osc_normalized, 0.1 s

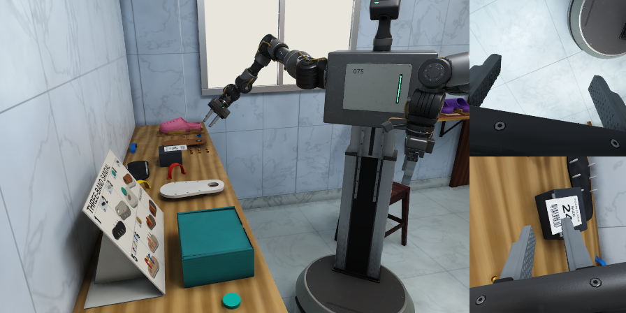R 3 -782 194, 71 -31 -63, 43 -51 74, 30. L 420 128 223, 0 -10 -100, -100 -1 0, 98. Base. Camera 1441 80 611, -84 -42 -34, -44 90 -2

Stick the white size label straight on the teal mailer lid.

[-0.008, -0.131, -0.031, 0.000, 0.000, 0.000, 0.46, 0.001, -0.002, 0.000, 0.000, 0.000, 0.000, -0.77, 0.000, 0.000, 0.000]
